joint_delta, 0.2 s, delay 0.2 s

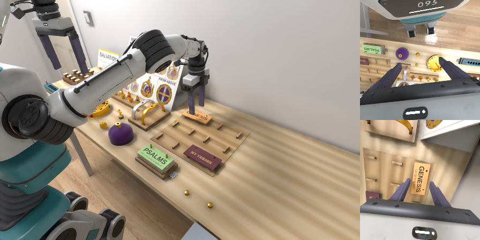R joints -56 140 28 65 131 -71 105, 548 -431 60, -1 0 -100, 98 -20 -1, 66. L joints 133 6 -86 88 -47 98 -92, 303 -40 297, 0 0 -100, 0 100 0, 128. Torso joints 304. Base. Camera -169 -718 580, 71 37 -60, 42 -90 -6

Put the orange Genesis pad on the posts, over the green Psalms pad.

R477491499514493538505500 B500500500
